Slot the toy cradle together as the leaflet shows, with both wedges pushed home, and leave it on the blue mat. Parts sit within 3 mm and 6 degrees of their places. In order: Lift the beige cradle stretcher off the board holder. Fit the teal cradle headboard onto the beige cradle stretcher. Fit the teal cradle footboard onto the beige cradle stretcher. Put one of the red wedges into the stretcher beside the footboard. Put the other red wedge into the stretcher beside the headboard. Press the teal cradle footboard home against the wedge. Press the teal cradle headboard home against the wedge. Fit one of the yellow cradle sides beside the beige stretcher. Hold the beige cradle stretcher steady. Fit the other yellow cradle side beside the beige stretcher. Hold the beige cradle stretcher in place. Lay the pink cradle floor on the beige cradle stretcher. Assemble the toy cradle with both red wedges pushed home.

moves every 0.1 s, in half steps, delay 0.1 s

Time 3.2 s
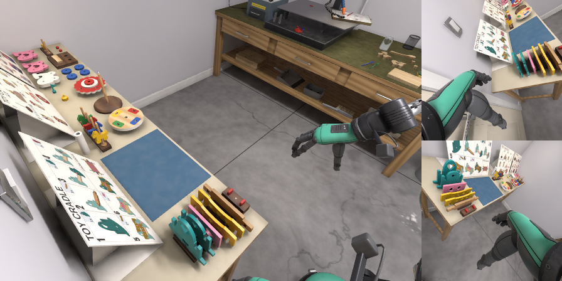C546 R583625357499600500409499541096t515488623i521606624m504606625r487607622l472604602e684579383 L524616268500600501591500458096t515512623i521394624m504394625r487393622l472396602e564612186

hold
B501497501
B503490504
R501500502 B506480508
B509469512
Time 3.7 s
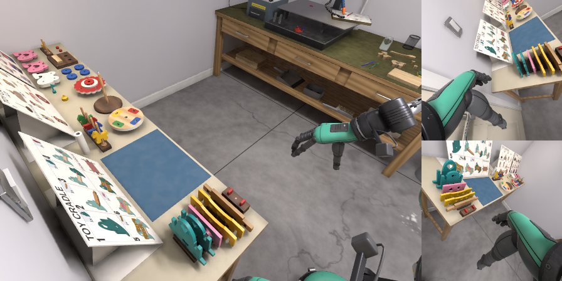C546 R583625358499600500408499540096t515488623i521606624m504606625r487607622l472604602e684579384 L525616268500600501591500459096t515512623i521394624m504394625r487393622l472396602e565612187

B513460515
B516451519
B518445522
B519439524
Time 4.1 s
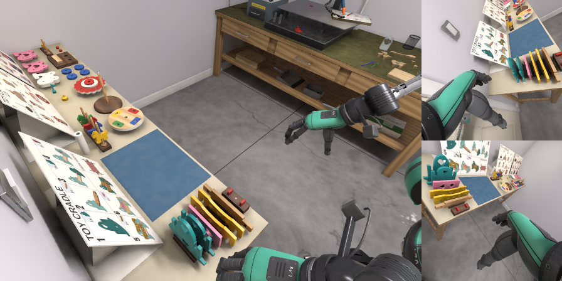C546 R581625373499600500407499536096t515488623i521606624m504606625r487607622l472604602e681579401 L527616281500600501593500463096t515512623i521394624m504394625r487393622l472396602e570612199

B521435525
B522432526
B522431527
B522433526
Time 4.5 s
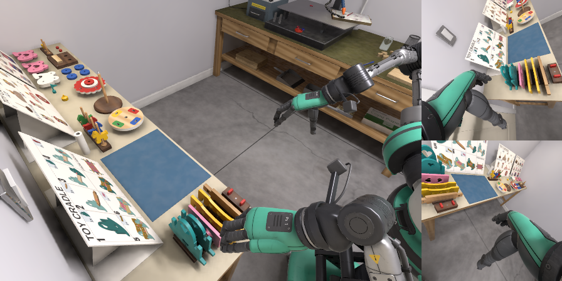C546 R576625394499600500404499529096t515488623i521606624m504606625r487607622l472604602e674579429 L529616299500600501595500470096t515512623i521394624m504394625r487393622l472396602e578612220

B521436525
B519440523
B517446521
B515454518
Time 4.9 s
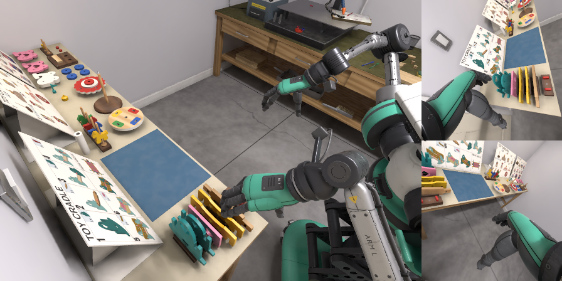C546 R570626415499600500402500522096t515488623i521606624m504606625r487607622l472604602e665579456 L530616316500600501597500477096t515512623i521394624m504394625r487393622l472396602e584612241

B512462515
L500500494 B509472511
B505482507
B502492503
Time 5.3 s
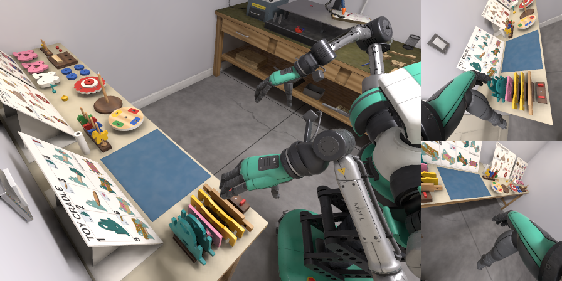C546 R566626426499600500402500518096t515488623i521606624m504606625r487607622l472604602e659579473 L530616326500600500598500481096t515512623i521394624m504394625r487393622l472396602e587612254

B503495505
B507492511
B511484520
B516478528
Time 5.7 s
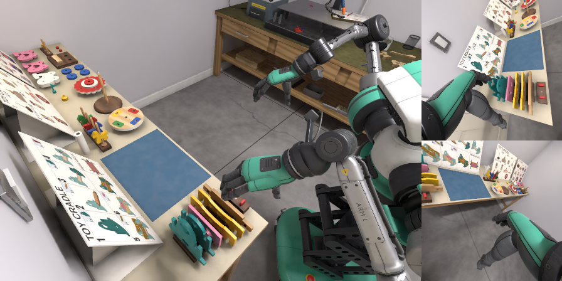C546 R564625426499600500401499516096t515488623i521606624m504606625r487607622l472604602e655579477 L530615324500600501599500483096t515512623i521394624m504394625r487393622l472396602e588612256

B521472536
B526467543
B530462550
B534458557
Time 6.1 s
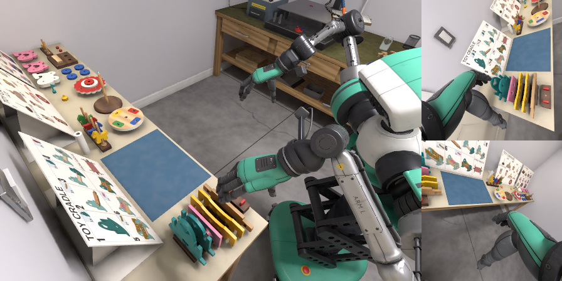C546 R550625428499600500400499505096t515488623i521606624m504606625r487607622l472604602e638579487 L527615324500600501600500494096t515512623i521394624m504394625r487393622l472396602e593612261

B537454562
B540450566
B543447570
B545445573
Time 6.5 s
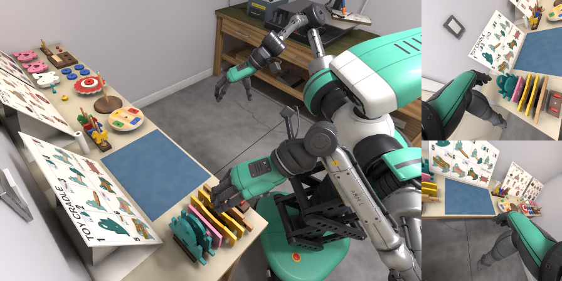C546 R527625427499600500401499487096t515488623i521606624m504606625r487607622l472604602e605579500 L523615321500600501599500512096t515512623i521394624m504394625r487393622l472396602e599612270

B546444575
B546443576
B546443576
B546444575
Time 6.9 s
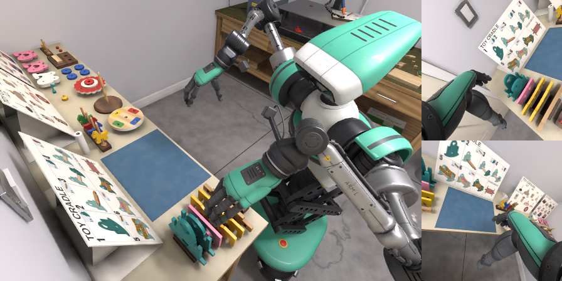C546 R500626421500600500406499467096t515488623i521606624m504606625r487607622l472604602e561579509 L519616316500600501595500533096t515512623i521394624m504394625r487393622l472396602e604612283

B545446573
B542447570
B540450566
B537453562
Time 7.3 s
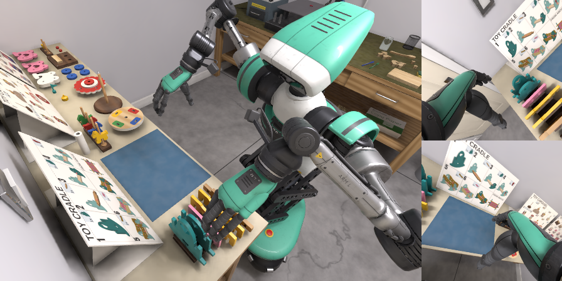C546 R476626410500600500415500448096t515488623i521606624m504606625r487607622l472604602e518579508 L516616311500600501586500551096t515512623i521394624m504394625r487393622l472396602e606612295

B534457556
B529462550
B526467543
B521472536
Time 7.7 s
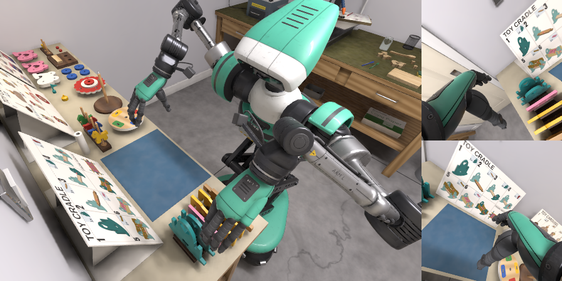C546 R460626398500600499424500435096t515488623i521606624m504606625r487607622l472604602e484579501 L515616307500600500577500564096t515512623i521394624m504394625r487393622l472396602e606612306

B517478529
B512484520
B507491512
hold
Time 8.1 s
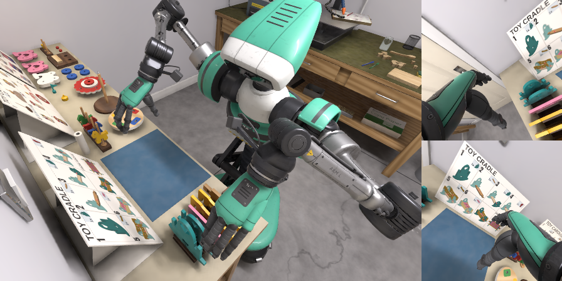C546 R453626392500600500429500430096t515488623i521606624m504606625r487607622l472604602e467579495 L514616304500600500572500569096t515512623i521394624m504394625r487393622l472396602e605612311

hold
hold
hold
hold
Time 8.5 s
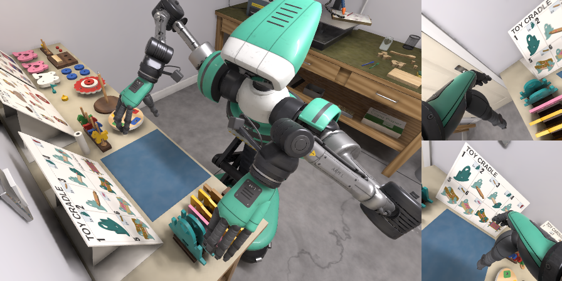C546 R453625391500600499429499430096t515488623i521606624m504606625r487607622l472604602e465579494 L515615304499600500572500570096t515512623i521394624m504394625r487393622l472396602e606612312

R500498500 L500498500
R503488501e505488503 L503488501e496498501
R503478501e509472503 L503476503e494492502
R503466503e514456504 L503466503498500501500e495482504
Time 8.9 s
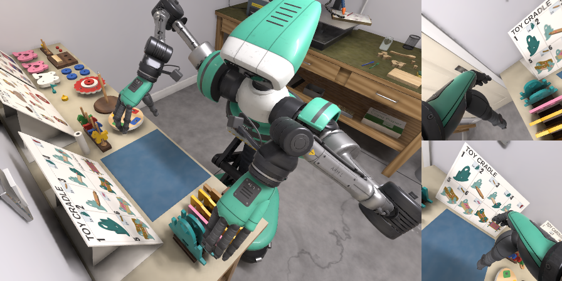C546 R453624391500600499429499430096t515488623i521606624m504606625r487607622l472604602e466579494 L515614304499600500572500570096t515512623i521394624m504394625r487393622l472396602e605612312

R503460503498500501500e516446503 L503460503e498472507
R501452502e518438503 L503452501e496464508
R501446502e517436501 L500444500e492460509
R501446502e516438499 L500446500e492458509
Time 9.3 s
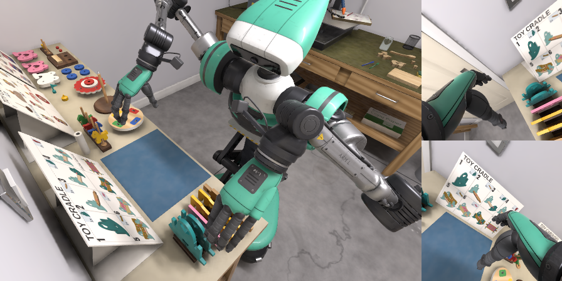C546 R454615392499600499429499430096t515488623i521606624m504606625r487607622l472604602e469568495 L516605305499600500572501570096t515512623i521394624m504394625r487393622l472396602e604606313

R500452500e513442500 L500452500500500500500e497460509
R500454500e512442498 L500454500e499460509
R500454500e512442498 L500454500e499458509
R500456500e510444499 L500456500e501458510
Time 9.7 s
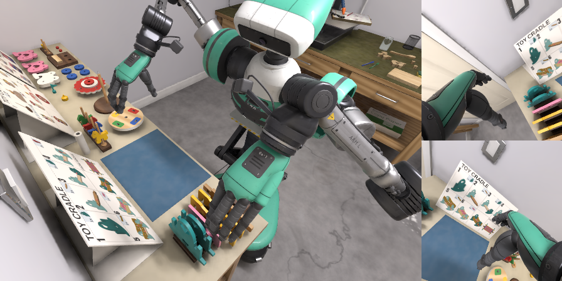C546 R454604392499600499429499430096t515488623i521606624m504606625r487607622l472604602e472556495 L516594305499600500572501570096t515512623i521394624m504394625r487393622l472396602e603598315

R500454500e510444499 L501454502e499458509
R500456500e510446499 L500456500e500458508
R500458500e508448500 L500460500e500460508
R500460500e508450498 L500460500e500460508
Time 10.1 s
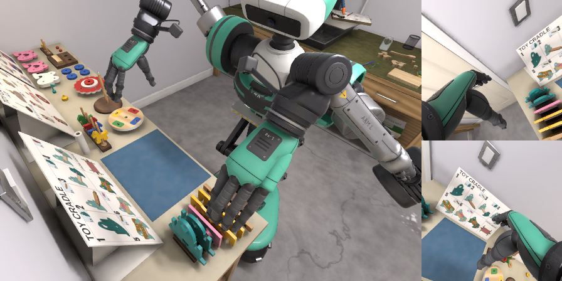C546 R454595392500600499429499430096t515488623i521606624m504606625r487607622l472604602e474544495 L516585305499600500572501570096t515512623i521394624m504394625r487393622l472396602e602589317

R500454500e508450498 L498454501e498460507
R500458500e508450498 L499456498e498460507
R500456500e506450498 L499458498e498460507
R500458500e506450498 L500458500e498460507
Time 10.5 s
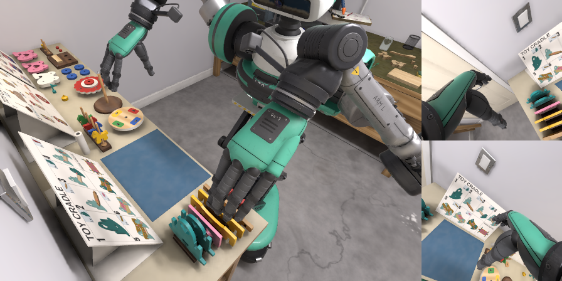C546 R454587392500600499429499430096t515488623i521606624m504606625r487607622l472604602e476534495 L516576304499600500572501570096t515512623i521394624m504394625r487393622l472396602e602580318

R500456500e506450498 L498458501e498460507
R498458501e505450496 L500456500e496460508
R497456499e505450496 L500454500e496460508
R499458498e503452497 L500456500e495462506
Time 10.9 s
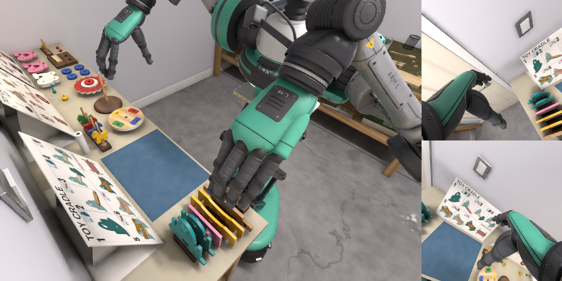C546 R453578392500600499429499430096t515488623i521606624m504606625r487607622l472604602e477524494 L515567304499600500572501570096t515512623i521394624m504394625r487393622l472396602e601572320

R500456500e503452497 L499458498e494462506
R500454500502500499500e503450497 L499456498e494462506
R500458500e503452497 L498458501e494462506
R500468500e501456497 L498468501e495470506
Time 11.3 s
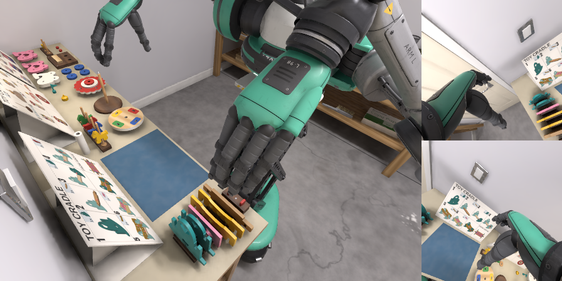C546 R453568391500600499429499430096t515488623i521606624m504606625r487607622l472604602e478514494 L515558304499600500572501570096t515512623i521394624m504394625r487393622l472396602e600564321

R500478500e499464498 L500478500502500499500e497480503
R500486500e499478498 L499488498e494492502
Le496502501
hold
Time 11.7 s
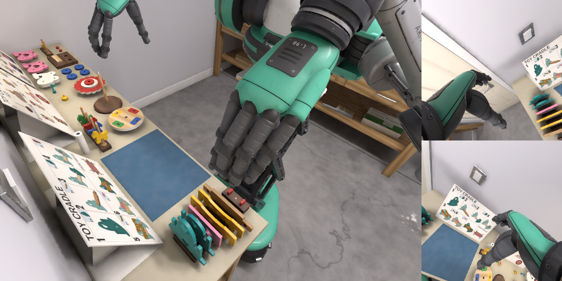C546 R453564391500600500429500430096t515488623i521606624m504606625r487607622l472604602e478506493 L515555304499600501572500570096t515512623i521394624m504394625r487393622l472396602e599560322

hold
R500496500
L501496502
R500498500
Li501500500r500507501l500501501
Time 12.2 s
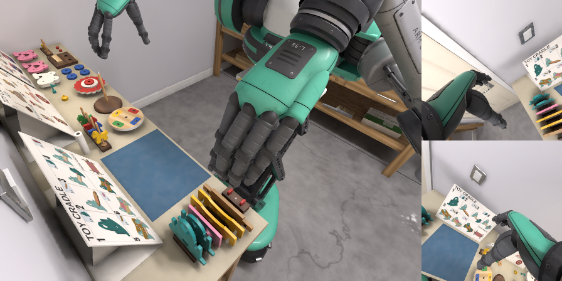C546 R453565391500600499429500430096t515488623i521606624m504606625r487607622l472604602e478507493 L515555304499600501572500570096t515512623i521394624m504394625r487393622l472396602e599560322

Li502500500m501500500r500533498l502518507
Lm502500500r501561474l505549500
Li502500500r502553453l507562474
Lr500527452l504541454
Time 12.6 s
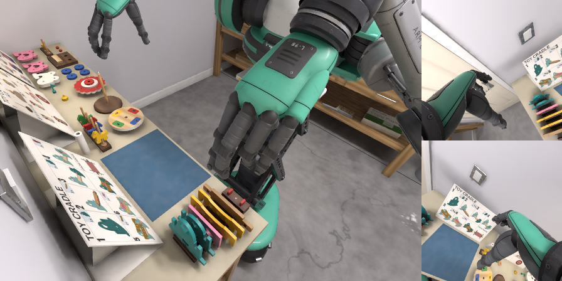C546 R453565391500600500429500430096t515488623i521606624m504606625r487607622l472604602e478507493 L515555304499600501572500570096t515512623i523394624m505394625r490446607l476435607e599560322

Lr501506475l501514463
Ll500500482
Lr501500498l501500496
Lr500500498l501500498
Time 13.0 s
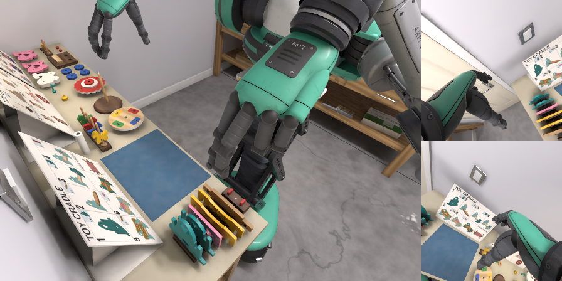C546 R453565391500600500429500430096t515488623i521606624m504606625r487607622l472604602e478507493 L515555304499600501572500570096t515512623i524395624m506394625r490460570l478462562e599560322

Ri501500500r500494501l500499500 Lr500500498l500499497
Ri502500500m501500500r500467498l502482507 Lr500500498
Rm502500500r502439474l505451500 Lr500500498
Ri502500500m502500500r502447453l507439474
Rr504472453l505458452
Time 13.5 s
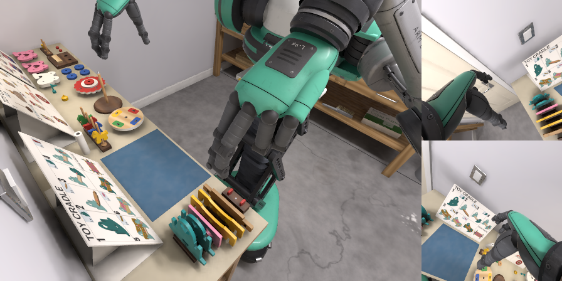C546 R453565391500600500429500430096t515488623i523605624m505606625r486567616l473580609e478507493 L515555304499600501572500570096t515512623i524395624m506394625r490460567l478461559e599560322

Rl503486463
Rr500499492l500500482
Rr500500498l500501496
R500504506t500505501i500492501m500495500r500501496l501501497 L501504504t500495501i500508501m500505500
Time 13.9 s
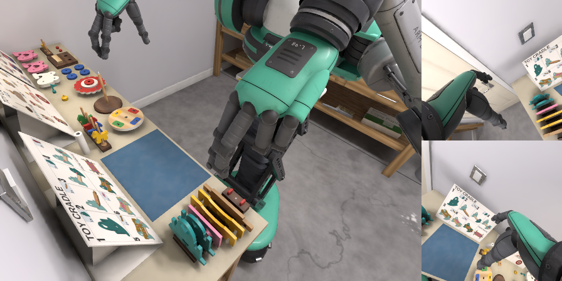C546 R453565391500600499429500430096t515488623i524605624m506606625r490539570l478538563e478507493 L515555304499600501572500570096t515512623i524395624m506394625r490460567l478461559e599560322

R500516515t500510501i500486501m500489500 L503518510498500501500t500490501i500514501m500511500
R503536529t500511501i500487500m500488500 L508538520t500489501i500514500m500512500
R504558547t500513500i500489500m500488500 L513564534498500501500t500487500i500511500m500512500
R505576563t500512500i500488500m500488500 L516582543499500503500t500488500i500512500m500512500
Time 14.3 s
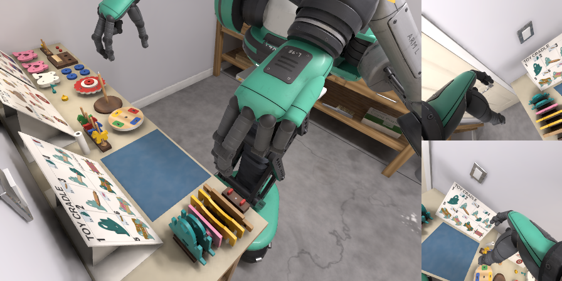C546 R453568394500600499429499430082t515497624i524592625m506596625r490540566l479539560e477508496 L516559306499600500572501570081t515503624i524409625m506404625r490460567l478461559e601563322

R506584573t500512500i500487500m500488500 L519594548499500503500t500488500i500512500m500512500
R507588575t500513500i500488500m500488500 L521598552499502503500t500487500i500512500m500512500
R507590575t500511500i500488500m500488500 L519600553499502503500t500489500i500512500m500512500
R499592570t500510500i500490500m500488500 L519600553499500503500t500490500i500512500m500512500
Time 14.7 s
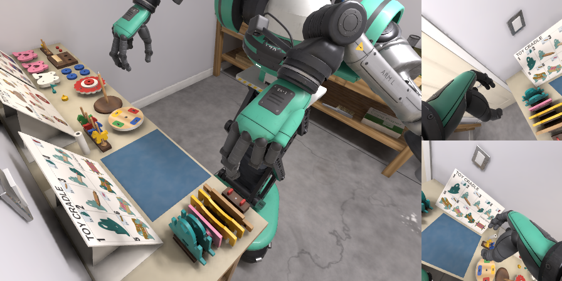C546 R454585408500600499429499430051t515513624i524577625m506581625r490540566l479539560e475519509 L519577315497600498572503570051t515487624i524423625m506419625r490460567l478461559e612571323

R487590560t500509500i500495500m500489500e503564551 L519598553499500503500t500491500i500505500m500512500
R476592558t500508500i500497500m500495500e513532534 L518600551497502503500t500490500i500505500m500505500
R475594560t500503500m500497500e517506522 L518600551t500497500m500505500
R483590547 L518600551499500503500t500496500
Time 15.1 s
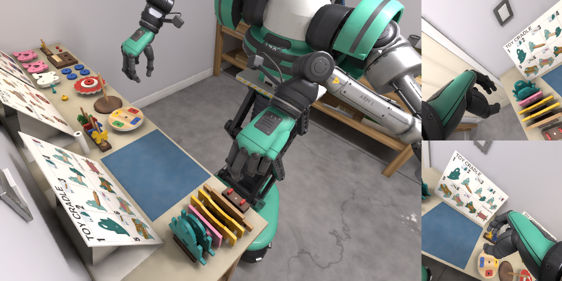C546 R452604420500600499429499429028t515525624i524567625m506567625r490540566l479539560e476532520 L522598326495600496572506569027t515475625i524434626m506433625r490460567l478461559e623577327

R502576518t500504499i499497499m500496499r500500499l500500499 L517598549499500503500t500498499i500502499m500502499r500500499
R515556489t500501500i500499500m500499500r500500499l499500500 L513590542499500503500t500492498i499504499m500504498r500499498l501500499
R520530471t500501500i500501500m500501500r501500500l500500501 L507568529499502503500t500499500i499500500m501500500r500499500l501500500
R522510462r500500501l500500501 L502550520t500497500i500501500m500502500r500500499
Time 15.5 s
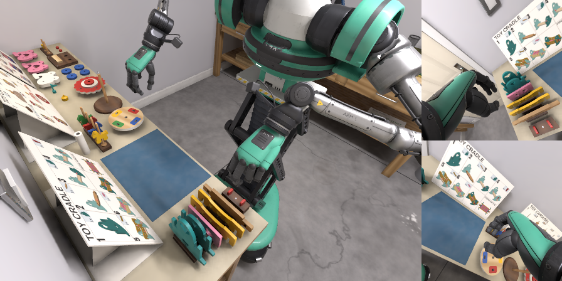C546 R451620425500600499429499429022t515528624i523565625m506565625r490540566l479539559e474539521 L526618336494600495572508569018t515470624i524438625m506437624r490460566l478461559e629582330

R523504459i500501500 L503542518499500503500t501493498i500503499m500503499r500500497l500500498
R522504462 L503540518t500501501i500498501m500499501r500500501l500500501
R529504458500502500500 L507548521i500497501
R547500437 L512568532498500501500r500500502e505520511
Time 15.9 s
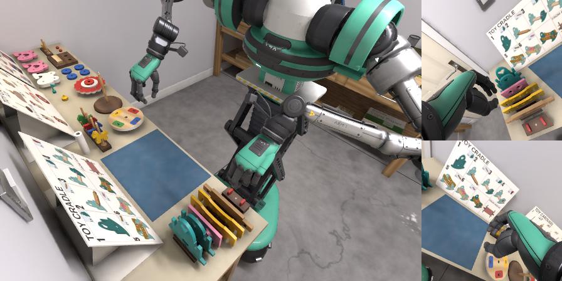C546 R455621417500600499429499430025t515527624i524566625m506567625r490540567l478539560e471567521 L526627340492599494572510569011t516465623i523439625m506439624r490460564l479461558e630586332

R561502414 L512588538497500503500m500499500
R556504399 L499600530497500505500
R546506391e490576367 L486604517497500505500
R538508388e492550368 L480598508497502503500
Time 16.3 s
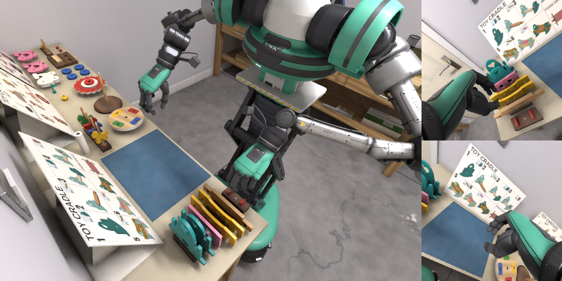C546 R466622402500600499428499430025t515527624i524566625m506567625r490540567l478539560e471597501 L527644346491599492572512568019t515470625i523436626m506436625r490460566l479461560e630592336

R534508387e502538372 L480584504497502503500
R534510389498500501500e512532377 L486564502
R534510389e516522384 L494546502
R535510391e522512388 L498528501
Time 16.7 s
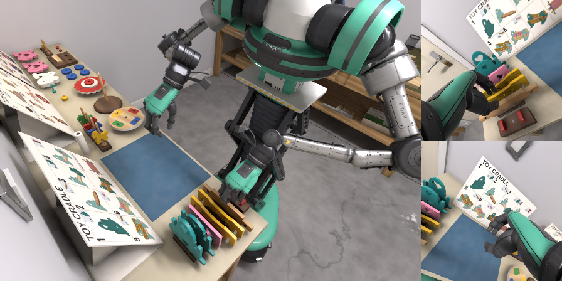C546 R473623379500600500429500430025t515527624i524566625m506567625r490540567l478539560e472606475 L524662347489599491572515567019t515470625i523436626m506436625r490460566l479461560e627600340

R534508389e525502392 L500514500
R534510389 L499504498
R532512389
R532510389
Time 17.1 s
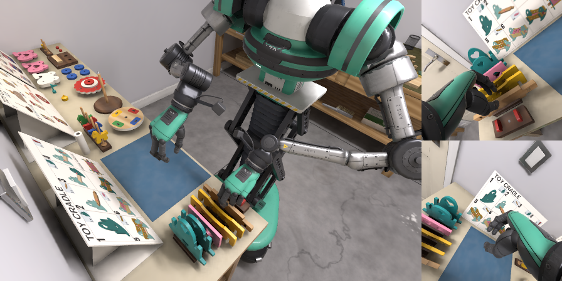C546 R481625356499600500429500430025t515527624i524566625m506567625r490540567l478539560e477607452 L523666347489599490572515568019t515470625i523436626m506436625r490460566l479461560e626602341

R531512390498502501500
R531520392
R529528399e545466423
R527538412e532458435
